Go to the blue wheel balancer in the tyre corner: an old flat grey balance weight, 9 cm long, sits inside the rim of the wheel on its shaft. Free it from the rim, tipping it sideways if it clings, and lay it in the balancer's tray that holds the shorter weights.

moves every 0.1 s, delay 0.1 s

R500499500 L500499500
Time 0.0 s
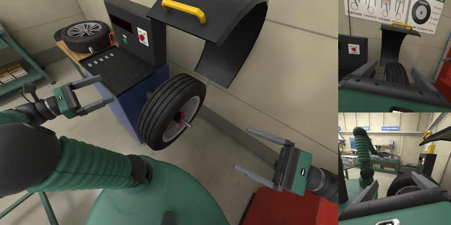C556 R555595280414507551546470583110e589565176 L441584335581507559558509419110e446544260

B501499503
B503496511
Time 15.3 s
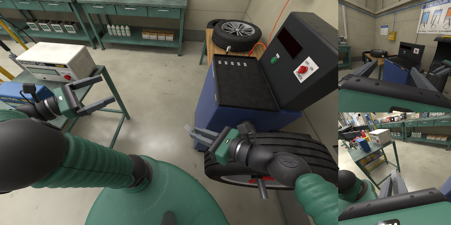C556 R523612300438553558568500573018e572550187 L442584334580507559558509419110e449544261

hold
hold
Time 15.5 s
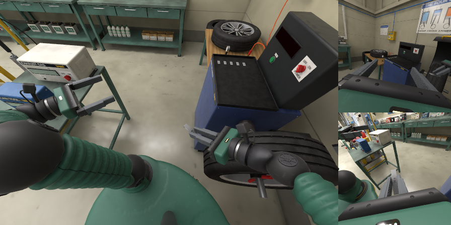C556 R522612301438553558568500573018e572550188 L441584334581507559558509419110e447544260

hold
hold
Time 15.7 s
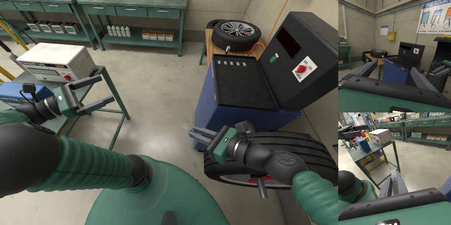C556 R522612301438553558568500573018e572550188 L441584334581507559558509419110e447544260

hold
R510500508500503500500
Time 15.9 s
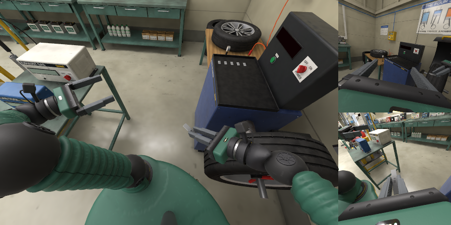C556 R522612302438553558569500573018e572550188 L441584334581507559558509419110e447544260

R518501519499507500500
R525503527499510500500
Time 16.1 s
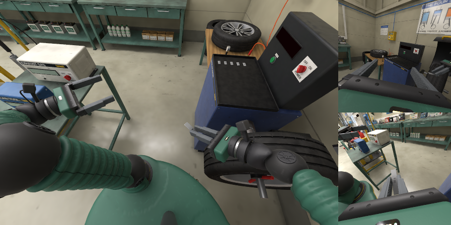C556 R526612305441554560571501570018e571549191 L441584335581507559558509419110e447544260

R530504532499513499500
R534505536499514499500
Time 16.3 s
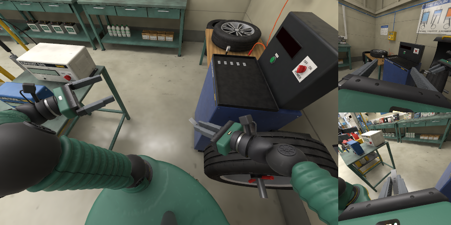C556 R534614314448555566579501561018e570547195 L441584334580507559558509419110e447544260

R537505540499515499500e485492529
R539506541499516499500e483493533
